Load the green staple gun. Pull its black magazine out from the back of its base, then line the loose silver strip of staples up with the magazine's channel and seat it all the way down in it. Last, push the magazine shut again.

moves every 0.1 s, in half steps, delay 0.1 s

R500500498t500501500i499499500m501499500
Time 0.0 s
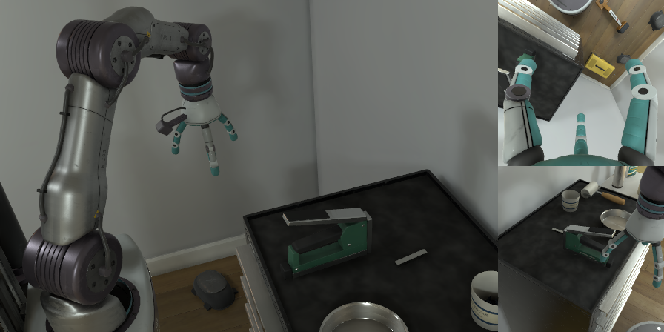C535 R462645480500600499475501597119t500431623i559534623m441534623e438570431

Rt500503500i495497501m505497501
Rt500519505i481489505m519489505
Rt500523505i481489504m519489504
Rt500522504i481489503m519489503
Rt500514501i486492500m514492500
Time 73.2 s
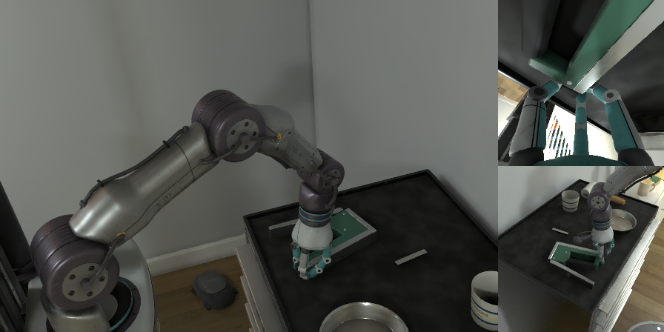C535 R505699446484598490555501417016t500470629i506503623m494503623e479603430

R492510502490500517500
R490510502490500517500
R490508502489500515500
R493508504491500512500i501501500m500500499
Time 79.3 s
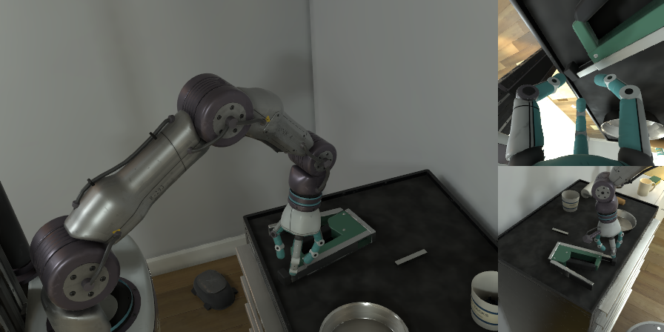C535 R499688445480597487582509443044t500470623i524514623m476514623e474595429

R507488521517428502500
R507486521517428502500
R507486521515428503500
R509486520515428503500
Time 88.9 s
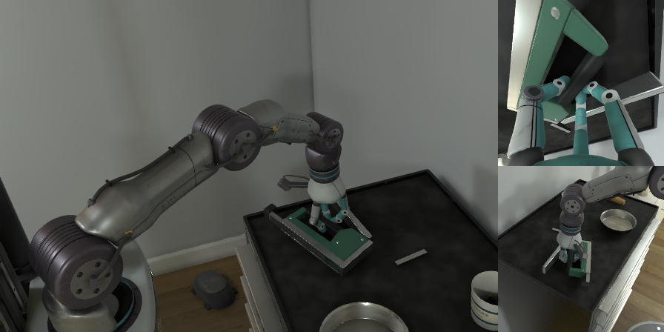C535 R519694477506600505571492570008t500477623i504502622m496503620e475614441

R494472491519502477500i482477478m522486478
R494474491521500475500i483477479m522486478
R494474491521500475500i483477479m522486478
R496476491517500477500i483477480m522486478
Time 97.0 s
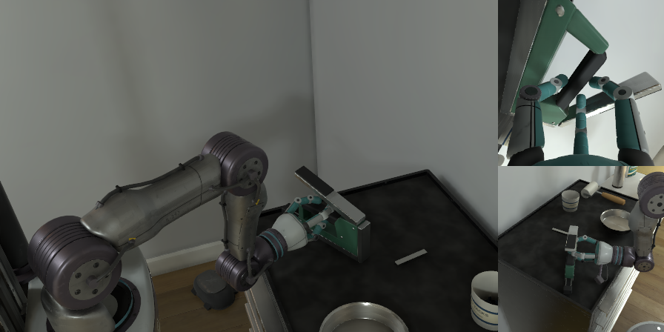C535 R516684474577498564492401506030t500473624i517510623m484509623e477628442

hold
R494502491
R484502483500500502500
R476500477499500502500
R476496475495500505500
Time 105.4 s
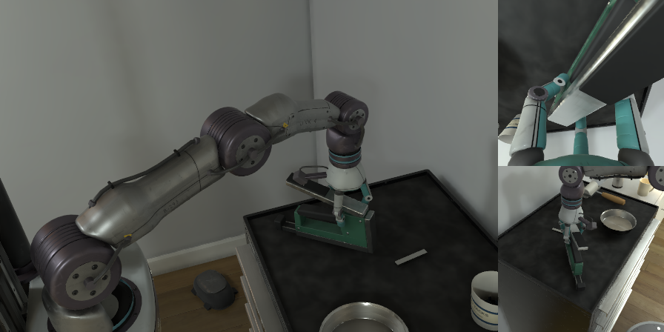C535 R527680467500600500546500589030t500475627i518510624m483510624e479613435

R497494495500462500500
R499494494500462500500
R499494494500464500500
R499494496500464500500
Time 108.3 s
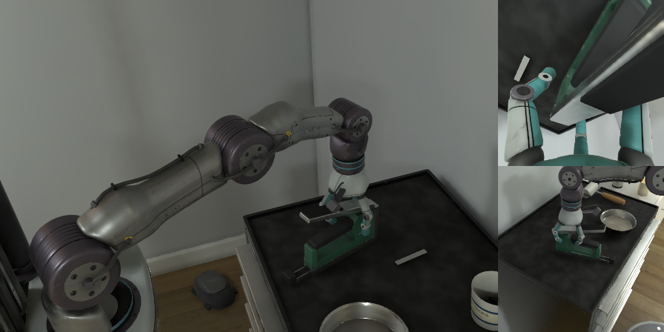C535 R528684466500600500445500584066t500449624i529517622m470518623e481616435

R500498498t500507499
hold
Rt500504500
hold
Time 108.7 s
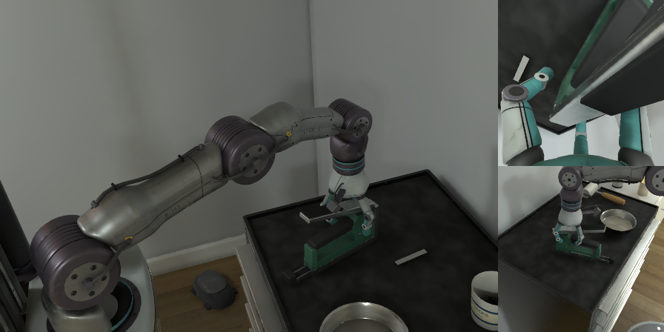C535 R528684466500600500445500584056t500454623i525515623m475515624e481617435

hold
R495488503
R492474508500498500500
R491452504501498498500
R492432500
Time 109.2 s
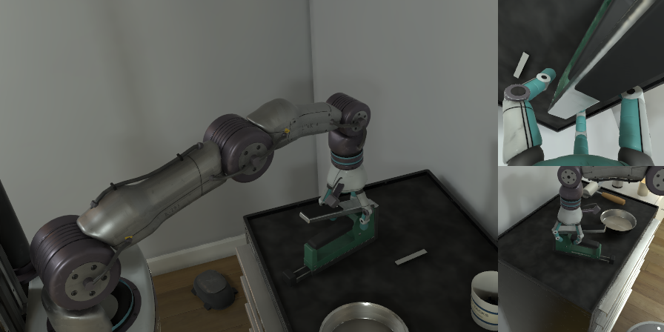C535 R527680467500600500445500583055t500456623i525515623m475514624e480616435

R488418491505502495500
R479418482506510492500
R464434468508526492500
R448454455510542491500
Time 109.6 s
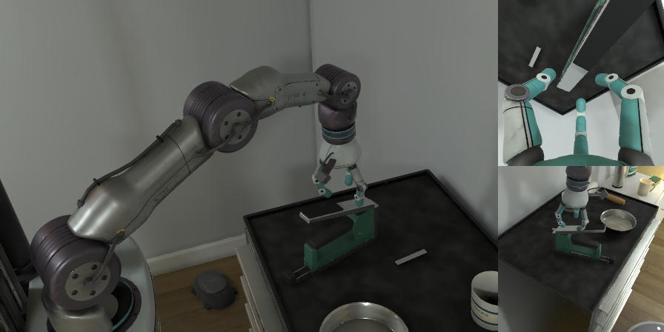C535 R524664466505600504450500586054t500456623i525515623m475514624e475600432

R436466447513554493500
R427472441517566492500
R424480438521572493500
R427496441522574497500
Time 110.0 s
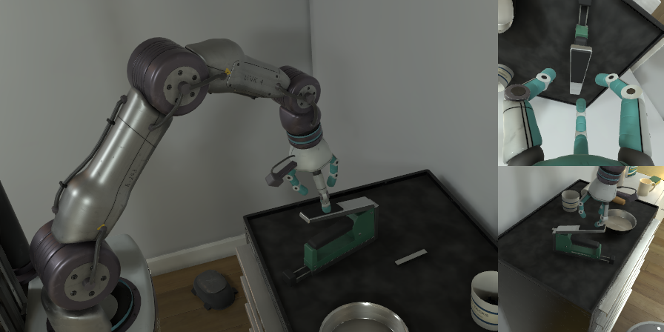C535 R511657455516598511491491599054t500456623i525515623m475514624e461576422

R435510450524576498500
R440520457527576500500
R448532461527572502500
R456548463527568502500
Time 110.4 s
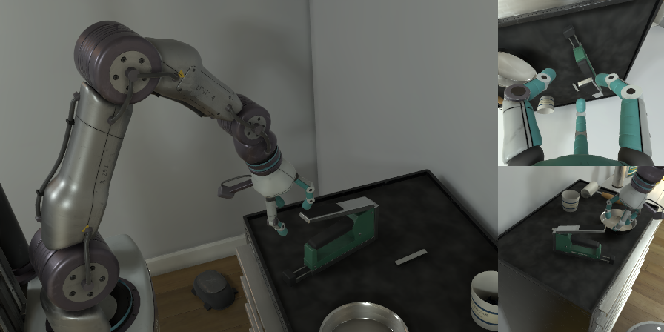C535 R498659445527595517544472586054t500456623i525515623m475514624e449566413

R469562466525560502500
R487570472519546502500
R501568479513530501500
R505554485508520500500
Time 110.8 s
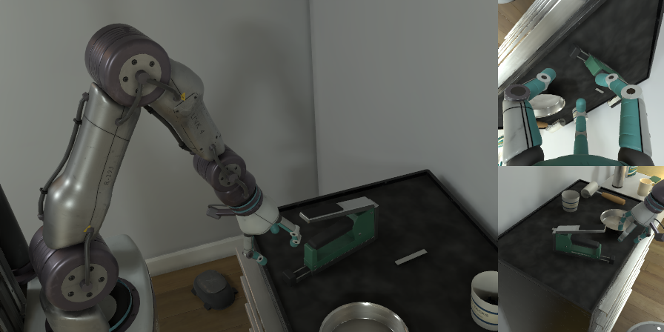C535 R492673439533592521573461556054t500456623i525515623m475514624e452567414

R504534489506512501500
R501516494
hold
R499498496500500500500
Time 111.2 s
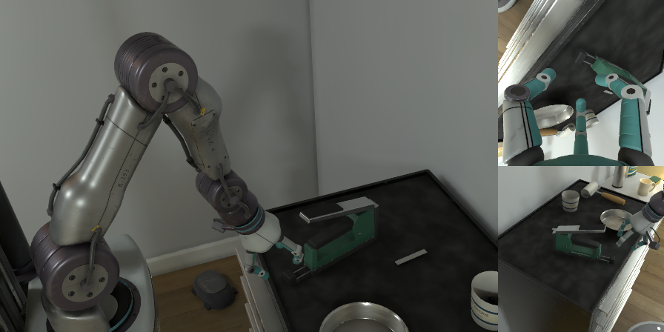C535 R493680438535591521577459549054t500456623i525515623m475514624e459572418

hold
Rt500514500i491495501m510494500
Rt500517502i493496502m507496502
Rt500517502i493496502m508496502
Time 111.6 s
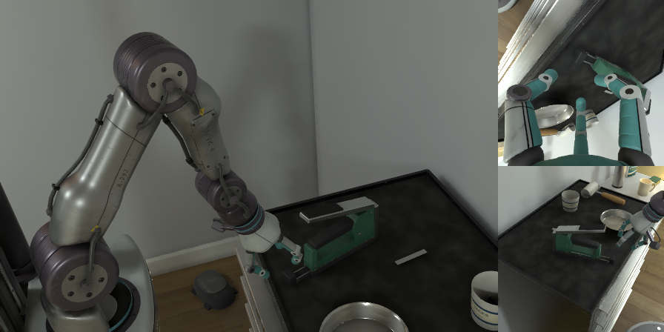C535 R493679438535591521577459549045t500462624i522513624m479512624e459572417

Rt500517500i492495501m508495501
Rt500516498i491495500m510494499
Ri489494498m511494497
Ri491495498
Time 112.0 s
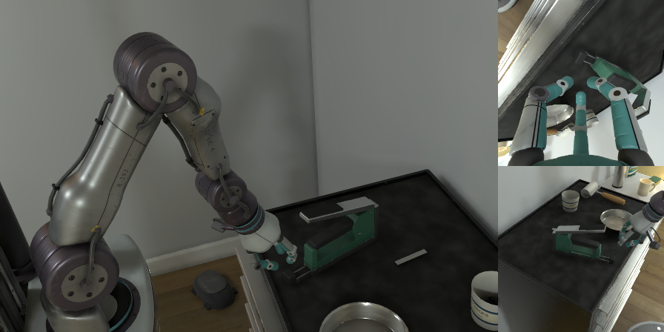C535 R493679438535591521577459549017t500483624i513508625m488507625e459572417

hold
hold
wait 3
R503500495
hold
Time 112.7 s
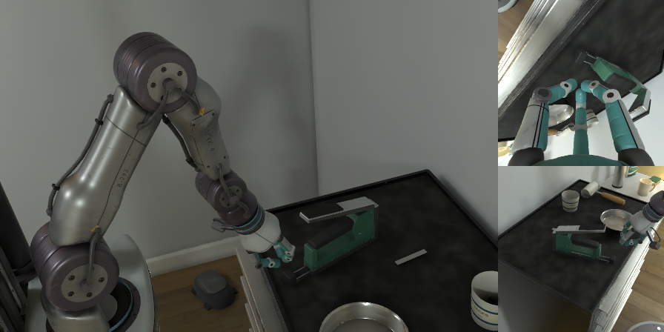C535 R493679438535591521577459549005t500487623i506504624m494504623e459572417

R501500496
hold
hold
R509514510502500500500
R520530524
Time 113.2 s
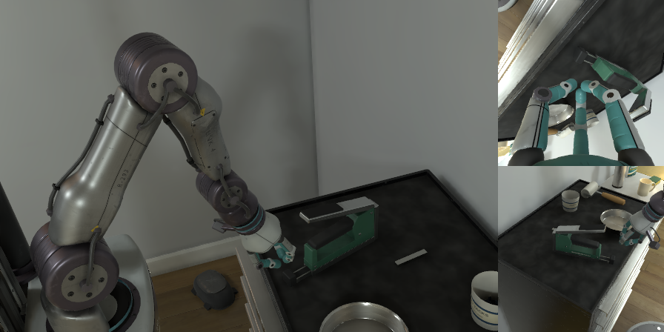C535 R493680438535591521577459549005t500487623i506504624m494504623e459572417

R529542534504500501500
R530546540
R526544531504500499500
R519536518
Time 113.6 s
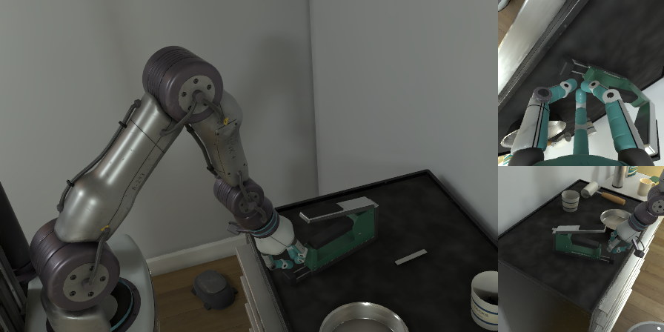C535 R499689446535591522577459548005t500487623i506504624m494504623e466581424

R515522511
R516510508
R523504511
R530500515
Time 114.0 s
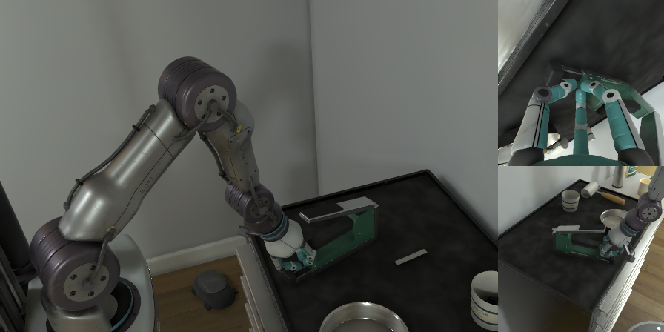C535 R504694449535591523577458548004t500487623i506503623m494503623e470587427

R538500520m500500501
R540500523
R542500523
R542498523
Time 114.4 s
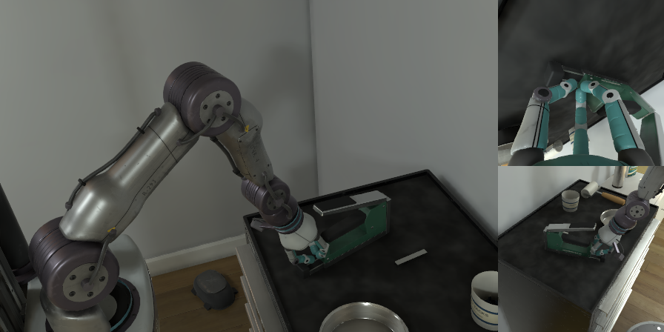C535 R511694454535591523577458548004t500487623i506503623m495503623e471589428

R542498523
R540500521
R535500518m499501500
R530498515i500500499
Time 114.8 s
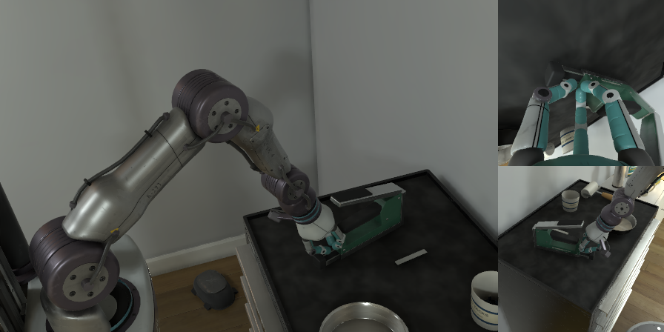C535 R520694459535591523577458548004t500487623i506503623m495503623e474594429

R518500508
hold
hold
R499498496m498501501
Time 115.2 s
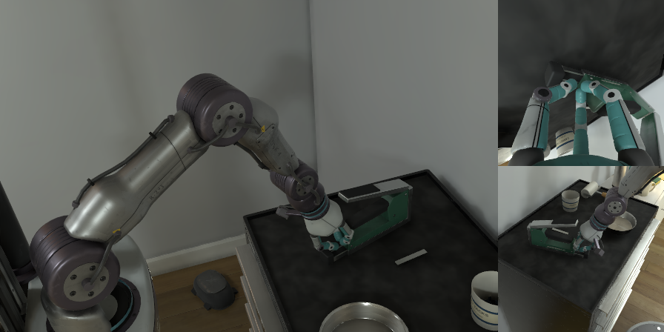C535 R522694461536591523577458548005t500487623i506504623m494503623e474595430

hold
R491492490i500500501m500500501
R482488486
R480486486
R485490487i499500500m501499499
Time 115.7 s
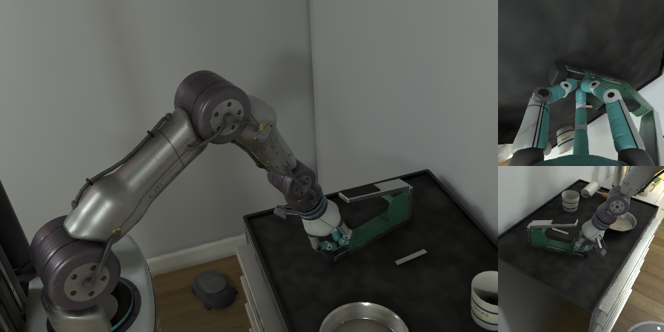C535 R520692459536591523577458548005t500487623i506504624m493504624e473592429

R492494492
R497498495
R499498496
hold
hold
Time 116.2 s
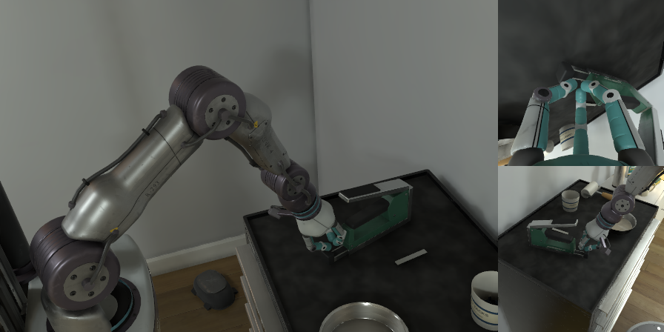C535 R518691458536591523577458548005t500487623i506504624m494504623e472591429

hold
Rt500485500
Rt500484501
Rt500483501
Rt500483500
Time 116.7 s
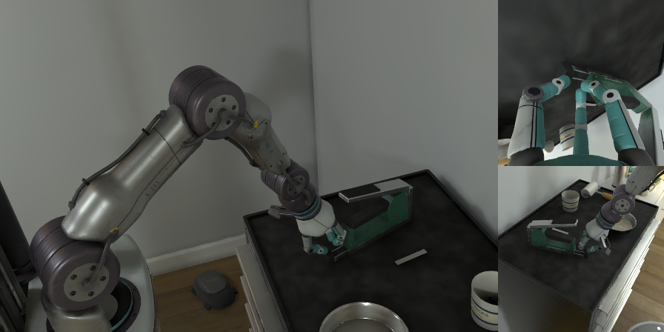C535 R519691458536591523577458548013t500474624i506504624m494504623e472591429

Rt500481499
Rt500481498
Rt500492499
Rt500501500
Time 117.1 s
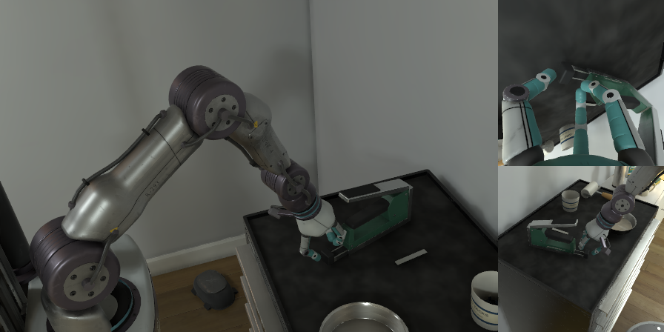C535 R518691458535591523577458548026t500455622i506504624m494504623e472591429

Rt500505501
hold
hold
Rt500501500
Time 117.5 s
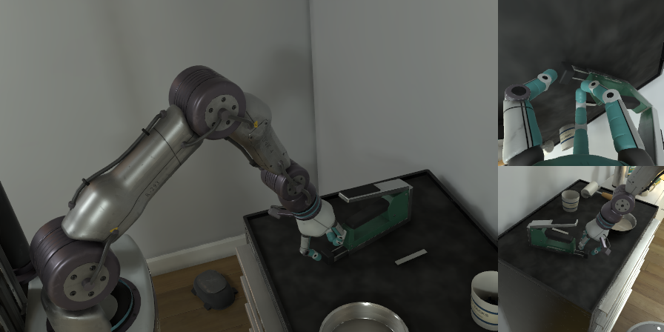C535 R518691458536591523577458548024t500458623i506504624m494504623e472591429

R499500496500502502500
R501510498497502507500
R503522497494500510500
R497522495491500514500
R485516487488500519500
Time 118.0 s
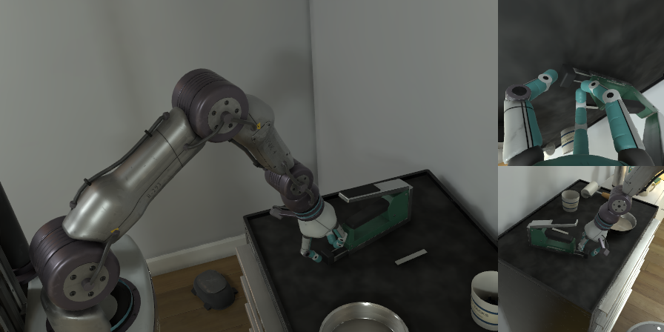C535 R519694458532593521579462548023t500459623i506504624m494504623e473593429

R463508474485500524500
R444502462484500526500
R437498459484500526500i499499499
R439498459485500524500i498499498m502499499
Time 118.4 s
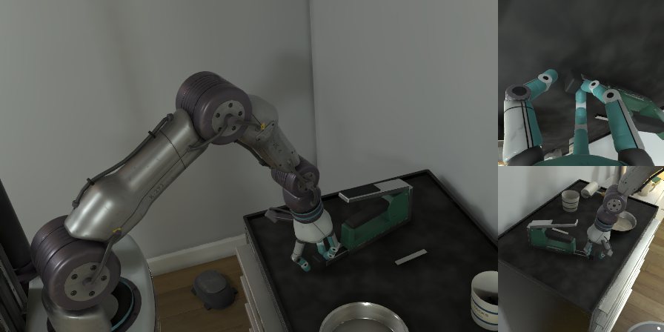C535 R511696454516598510584481551024t500459623i506504624m494504623e474593429

R449498465488500517500
R458500471493500512500i498499498
R466500477i498499498m503498498
R474498484499500502500
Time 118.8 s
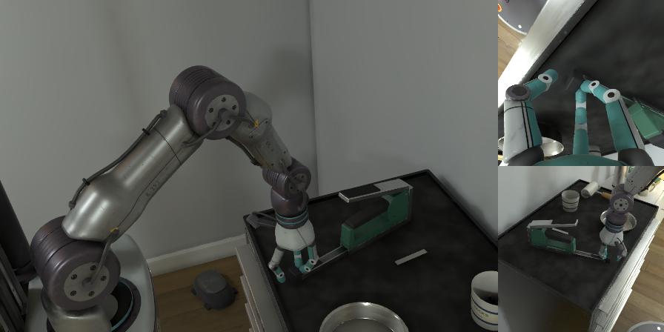C535 R500696447503600502585497552023t500459623i506503623m494503623e472591429

R485498489
Ri500500501m500500501
Rm499500501
hold
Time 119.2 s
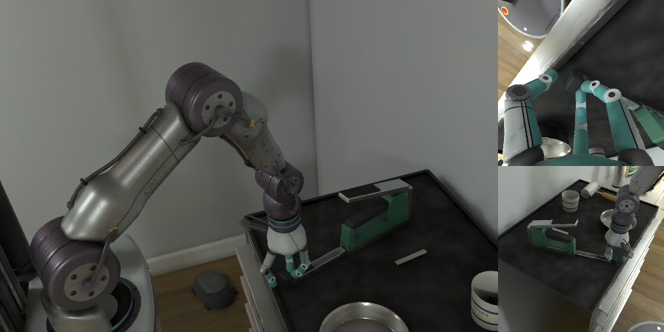C535 R497696445501600501585498552024t500459623i507504623m494504624e471589428

hold
Ri498499500m500500499
hold
R498498499i497498499m501499498
R496498499
Rm501499499
Ri498499498m501500500
Ri499499498
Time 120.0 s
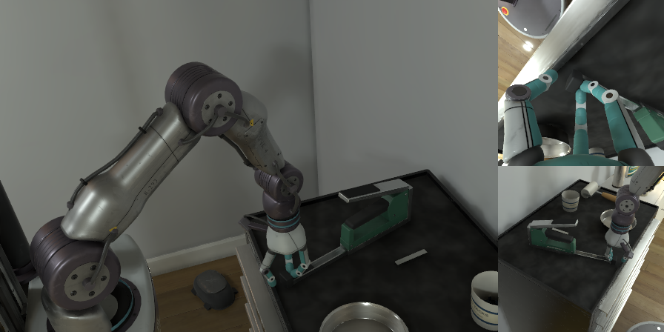C535 R496696445502600501585498552023t500459623i505503623m493504623e471589428

hold
R500488498t500512500i500500501m488507500
R504468501i501500500
R525454500503492495500t500512500
R552450496507478486500t500509500i502501500m495503500
R581460493509464477500t500508500i513507500
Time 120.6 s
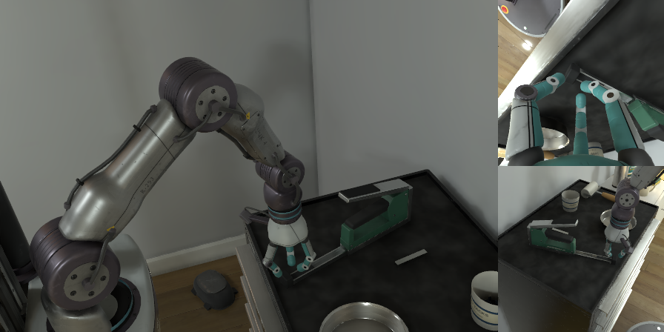C535 R499690445503600502584497554024t500470623i506503623m484509623e469586426

R601476491507454470500t500506500
R611488490504448464500
R616492493499444461500
R611494499495444460500
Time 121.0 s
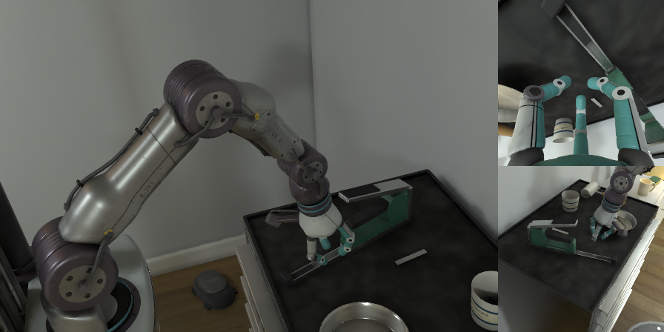C535 R519684445521597511560479577028t500478623i516509623m482510623e473586421

R603494509492446459500
R588496516491452463500
R572502518491462471500
R551512515493476481500
